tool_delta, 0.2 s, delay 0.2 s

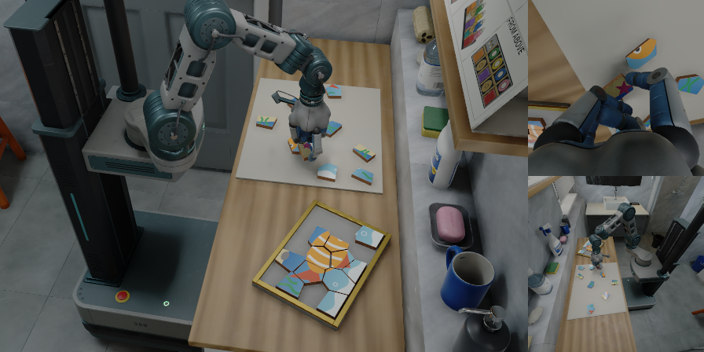R 132 976 1091, 1 100 1, 95 -1 32, 0, tips 0 22 127, 35 0 159, 0 -18 94, -35 0 159. Base. Camera 1047, 1 71 71, 100 -2 0

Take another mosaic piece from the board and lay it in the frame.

R376450500501499549500t500506494i488500496m500495499r513500497 B500500500
